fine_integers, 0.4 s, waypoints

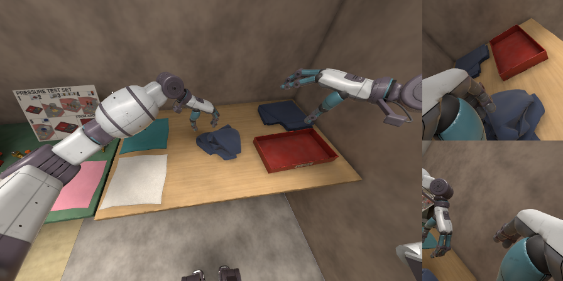R 535 -351 401, 42 34 -84, 67 50 54, 119, tips 21 -14 152, 30 130 154, 6 130 154. L 663 -36 202, 0 0 -100, -22 97 0, 70, tips 21 -13 153, 30 -103 155, 6 -104 154. Base. Camera 157 -9 696, 64 -7 -77, -12 -99 0
53520,-35077,40116,12478,25129,7549,11900,2130,-1365,15189,2990,12965,15358,577,13031,15449,66281,-3558,20157,3533,-31208,39,6965,2123,-1316,15314,2972,-10292,15461,597,-10351,15443,0,0,0

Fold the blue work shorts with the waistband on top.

52713,-35726,38625,11734,25201,8006,11900,2124,-1353,15192,2996,12954,15362,572,13022,15453,66584,-4869,17620,2851,-31277,39,7046,2117,-1306,15312,2969,-10277,15481,596,-10370,15447,-13,-9,-3
